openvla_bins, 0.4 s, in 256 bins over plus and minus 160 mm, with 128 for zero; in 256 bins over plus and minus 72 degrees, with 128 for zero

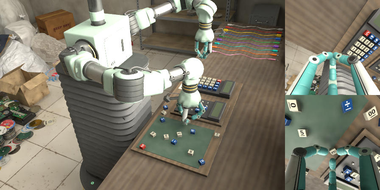R 191 103 1081, 6 84 54, 42 -51 75, 26, tips 0 -21 133, 18 10 133, -18 11 133. L 318 -206 1348, 7 82 57, 54 45 -71, 0, tips 0 9 146, 7 -3 147, -6 -3 147. Base. Camera 744, -8 -82 -57

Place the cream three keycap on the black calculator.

129 130 130 125 127 130 28 128 132 128 125 126 128 131 126 128 128 128 128 128 128 128 1 128 128 128 128 128 128 128 128 128 128 128 128
